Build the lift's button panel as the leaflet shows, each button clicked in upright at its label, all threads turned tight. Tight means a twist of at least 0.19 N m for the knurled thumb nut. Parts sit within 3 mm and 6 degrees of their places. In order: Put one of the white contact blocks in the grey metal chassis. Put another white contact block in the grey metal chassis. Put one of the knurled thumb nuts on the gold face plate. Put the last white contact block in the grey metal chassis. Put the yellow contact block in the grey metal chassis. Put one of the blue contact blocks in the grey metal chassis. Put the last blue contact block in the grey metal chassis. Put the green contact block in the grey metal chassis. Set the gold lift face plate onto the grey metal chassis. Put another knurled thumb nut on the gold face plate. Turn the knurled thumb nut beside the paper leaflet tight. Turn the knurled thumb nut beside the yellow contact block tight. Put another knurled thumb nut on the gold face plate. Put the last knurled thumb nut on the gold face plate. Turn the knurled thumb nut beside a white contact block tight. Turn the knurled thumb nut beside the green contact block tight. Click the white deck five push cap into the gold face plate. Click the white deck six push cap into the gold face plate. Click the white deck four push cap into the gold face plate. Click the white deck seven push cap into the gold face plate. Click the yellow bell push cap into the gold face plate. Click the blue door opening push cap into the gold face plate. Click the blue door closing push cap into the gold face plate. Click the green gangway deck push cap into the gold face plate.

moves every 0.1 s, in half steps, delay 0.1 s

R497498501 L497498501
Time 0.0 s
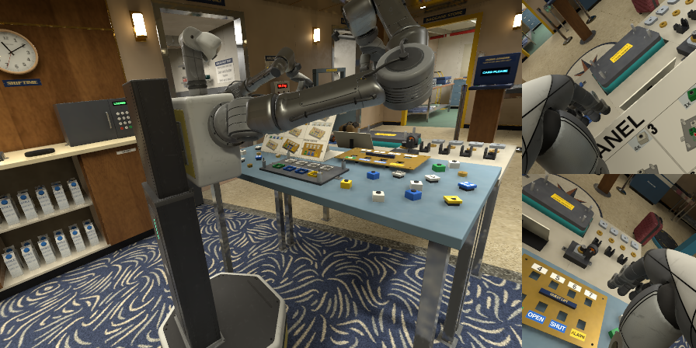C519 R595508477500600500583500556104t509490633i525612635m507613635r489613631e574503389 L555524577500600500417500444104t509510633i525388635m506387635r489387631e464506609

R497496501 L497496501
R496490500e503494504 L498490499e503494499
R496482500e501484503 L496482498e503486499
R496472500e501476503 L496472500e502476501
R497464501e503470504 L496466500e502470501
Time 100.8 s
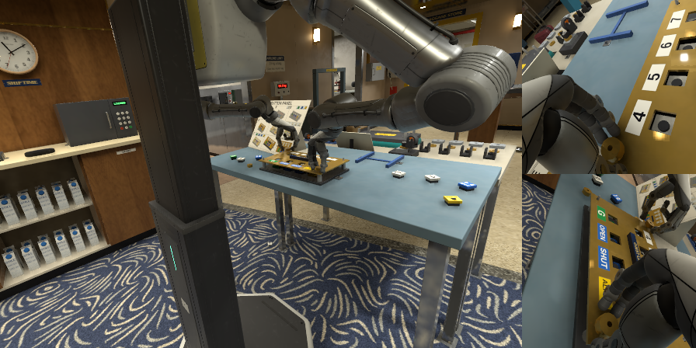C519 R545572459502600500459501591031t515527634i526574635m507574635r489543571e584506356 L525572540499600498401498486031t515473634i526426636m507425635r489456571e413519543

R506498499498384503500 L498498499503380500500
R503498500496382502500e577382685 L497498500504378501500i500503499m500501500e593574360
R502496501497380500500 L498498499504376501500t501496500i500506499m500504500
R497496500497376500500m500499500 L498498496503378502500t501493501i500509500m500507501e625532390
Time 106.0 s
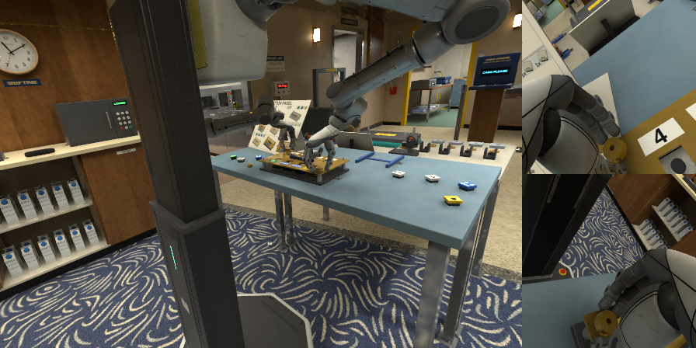C519 R546572459502600502400502500030t515527634i525574635m507574635r489544572e611472403 L525572540500600498435498424031t515473634i526426636m506426635r489457571e422537516

R496496499496388499500t501509500i500492500m500491500e470490628 L499498494503388502500t501491500i500510500m500509500e619524403
R496496499496420499500t501504500i500490500m500495500 L499498494503420502500t501491500i500506500m500505500
R496498499497466498500t500504499i500500499m500498499 L498498499503466502500t500502500i500501499m500505500
R497498498498518499500t501515495i499496498m500494497r500500497 L497498500502518501500t501490497i498508498m500505498r500500499
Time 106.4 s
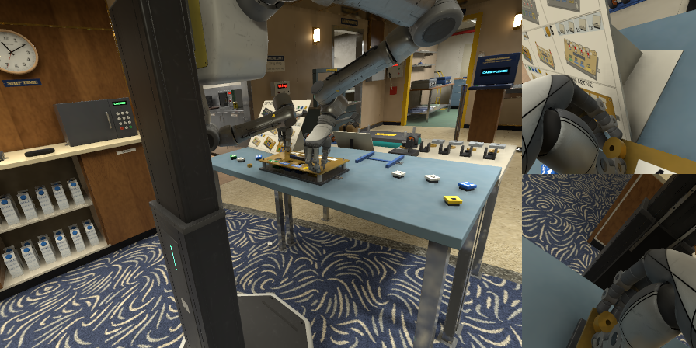C519 R545572459500600501427501431019t516533635i526568636m507568636r489544572e606470426 L526572540500600499504499400018t516467635i526432636m506433636r489457571e443543496

R497498498500562500500t502523491i498493496m500491495 L499498502500562500500t502478492i498513496m500509495r500500497
R496498495500598500500t502523491i498491497m499490495r500500497e526504401 L500498500500598500500t503475491i498513496m500509495e401482587
R496498495502618501500t502525491i498489497m499489495r500500497 L498498499501618498500t503473490i498514495m500509496r500500497
R495498497502626501500t503528489i498488496m499488494r500500497 L498496499500626497500t503470488i497515494m499510495r500500497e390442637
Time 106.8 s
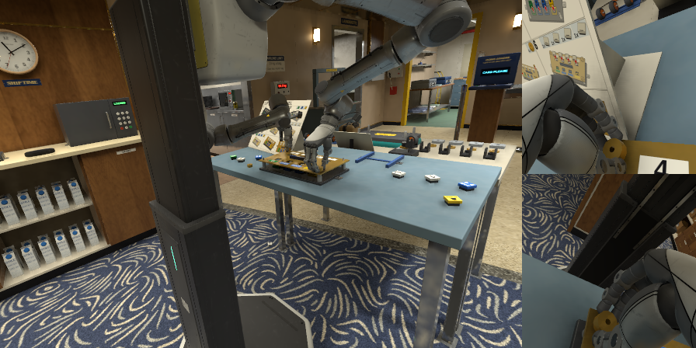C519 R546572459501600500408501460017t516534634i525568634m507567635r489544569e609471417 L526572540499600499470499405016t516467634i526434636m507435634r489457569e433542504

R495498497502624501500t503529488i498487496r500500497 L500496497497624498500t504468487i497517494m499512495r500500497
R494496498503620502500t503529488r500500497e466582324 L500496497497620498500t503468487m499512494r500499497
R493496500505618503500t502529488r500501497 L500496497497618498500t503469487i497518493r500499497
R493496500504616501500t502529488r500501497 L499496494497616498500t503469487r500499497
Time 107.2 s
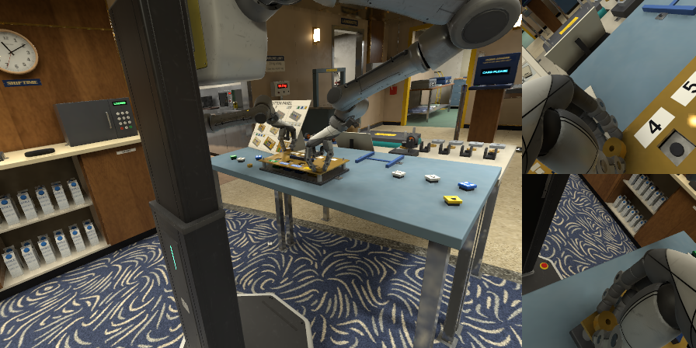C519 R545572459501600498410502544016t516534634i525567634m506566634r489544565e608479386 L526572540499600501408499462015t516466634i527434636m506436634r489456565e415527532

R493496500506616499500t502530488m501490496 L498496496497616498500t503469487r500499497
R494496501506616499500t502530488r500501498 L498496499496614499500t503469487i496515494
R497496500504616498500t502530488 L497496500496612499500t503469487r500499498e590370604
R497496500504616498500t502530487i499489496r499501499 L497496500497612500500t503469487r500499499
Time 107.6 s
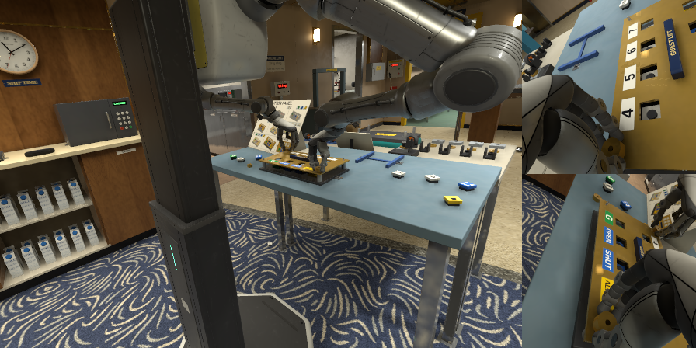C519 R545572459500600499470501595016t516534634i525567635m507566634r489545561e584506355 L526572540499600501409499542014t516466634i527435635m505436634r489455561e420499561

R496496502504616498500t502530487m499489495r499501499 L497496498497612500500t503470488i496517494r500499499
R496496502502620497500t502530488 L498494496497618500500t503471488
R498496503500624497500t502528489e293594556 L498494496496622502500t502472489i496516494
R499496502500628497500t501514496i499495498m500495498 L498496496498626503500t501486496i498508498m501506498
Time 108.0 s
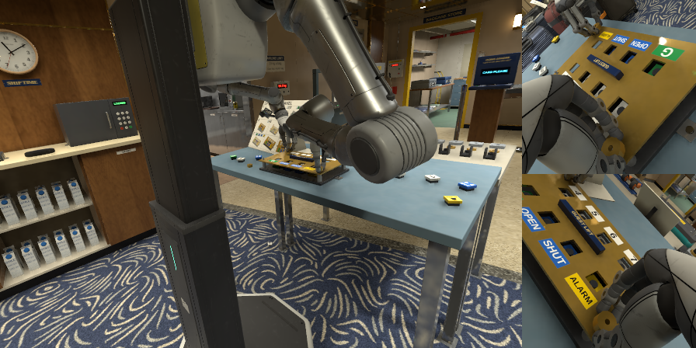C519 R545572459499600500549500587016t516534634i526567635m506566634r488546560e544530350 L525572540501600501466499594014t516465634i527434636m505435634r489454560e440486571

R499496502501626496500t500500499i500501500m501500500e321552610 L496496495500626503500t500499500i500499500m500501500
R500496500501606496500t500500499m501501500 L495494497500604503500t500500499m500499500
R498496499500572497500i500501500m500501500 L497496498500572503500t500499499
R498498499498540499500t500501500i500502500m500501500 L498498499500540503500t500499499i500498500m500499499
